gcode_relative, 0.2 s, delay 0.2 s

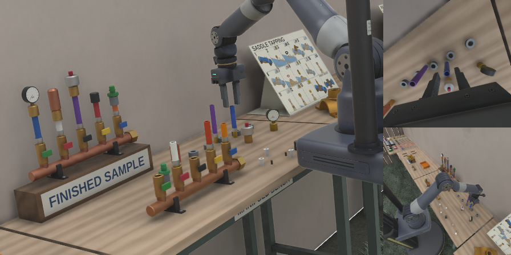R 624 -20 122, 0 0 -100, -1 -100 0, 38. Base. Camera -971 1297 562, 79 -57 -24, -60 -79 -13

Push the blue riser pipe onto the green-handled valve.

G91 G1 X0.2 Y0.2 Z-23.4
